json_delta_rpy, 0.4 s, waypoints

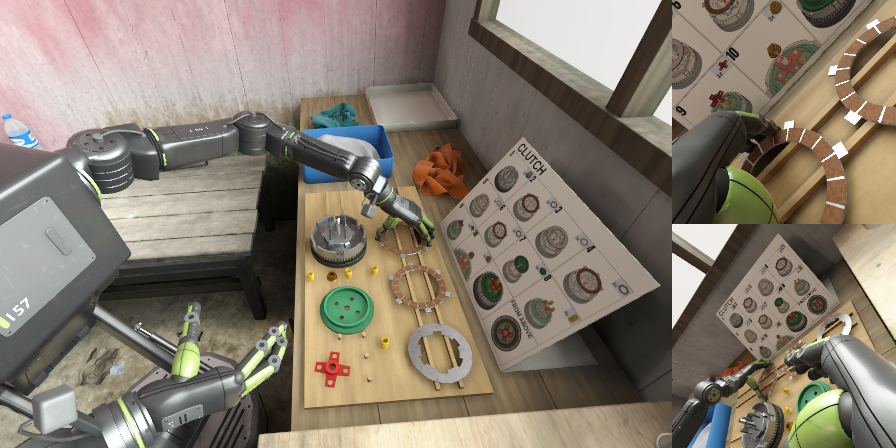R 430 27 1077, -19 97 -11, 96 16 -24, 96, tips 15 -12 123, 21 106 124, 4 106 125, -13 107 122, -28 104 102. L 591 490 821, 2 1 -100, -99 -16 -2, 96, tips 16 21 118, 22 -112 121, 4 -112 122, -12 -108 121, -31 -107 101. Base. Camera 648 -151 1477, -26 68 -69, 95 32 -4

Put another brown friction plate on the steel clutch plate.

{"right": {"position": {"x": 0.1, "y": 0.4, "z": -0.1}}, "left": {"position": {"x": -0.5, "y": 0.2, "z": -0.8}, "rotation": {"roll": 0.0, "pitch": 0.5, "yaw": 0.0}, "thumb": {"thumb_x": -1.1, "thumb_y": -3.3, "thumb_z": 1.1}, "index": {"index_x": -0.1, "index_y": 1.9, "index_z": 1.1}, "middle": {"middle_x": 0.2, "middle_y": 2.2, "middle_z": 0.7}, "ring": {"ring_x": 0.0, "ring_y": 1.7, "ring_z": 0.6}, "little": {"little_x": 0.2, "little_y": 0.3, "little_z": -0.2}}, "base": {"forward": 0.0, "left": -0.1, "turn_left": 0.0}}
